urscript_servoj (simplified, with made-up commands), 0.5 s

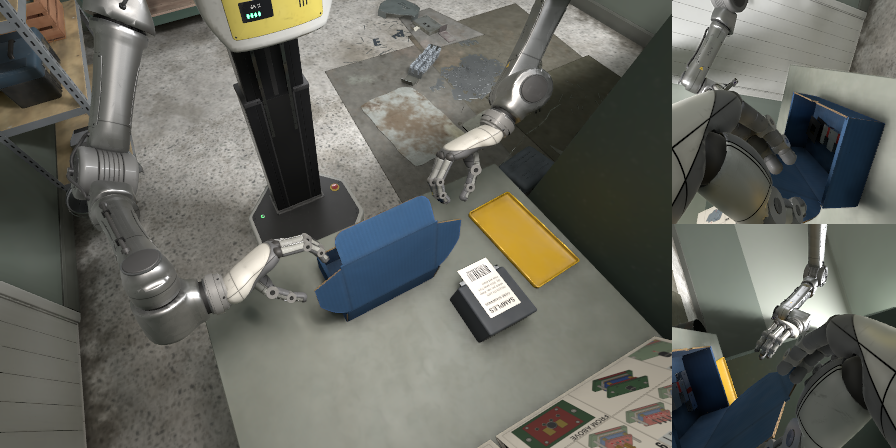R joints 30 38 -13 86 119 -78 -108, 636 -165 199, 35 71 -61, -50 70 51, 68, tips 12 9 134, 25 93 135, 7 93 135, -11 93 131. L joints 70 71 -107 107 8 17 10, 596 185 177, 55 -29 -78, 35 93 -10, 32, tips 15 -26 134, 25 -74 135, 6 -74 135, -11 -74 131. Torso joints 879. Base. Camera 876 -201 766, -47 19 -86, 43 90 -3
right: servoj([0.5294, 0.6597, -0.2283, 1.5014, 2.0717, -1.3568, -1.8797])
right: rq_move(89)
right: set_thumb([0.012, 0.009, 0.134])
right: set_index([0.025, 0.093, 0.135])
right: set_middle([0.007, 0.093, 0.135])
right: set_ring([-0.011, 0.093, 0.131])
left: servoj([1.2277, 1.2389, -1.8753, 1.8720, 0.1352, 0.2939, 0.1720])
left: rq_move(176)
left: set_thumb([0.015, -0.026, 0.134])
left: set_index([0.025, -0.074, 0.135])
left: set_middle([0.006, -0.074, 0.135])
left: set_ring([-0.011, -0.074, 0.131])
set_torso([0.879])
set_base([0.000, 0.000, 0.0000])

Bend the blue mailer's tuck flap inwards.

right: servoj([0.4080, 0.5664, -0.0855, 1.3992, 2.3319, -1.2751, -1.6766])
right: rq_move(87)
right: set_thumb([0.011, 0.009, 0.134])
left: servoj([0.8536, 1.2580, -1.4726, 2.1720, 0.2051, -0.2779, 0.4329])
left: rq_move(189)
left: set_thumb([0.014, -0.027, 0.134])
left: set_index([0.025, -0.073, 0.135])
set_base([0.000, 0.000, 0.0002])
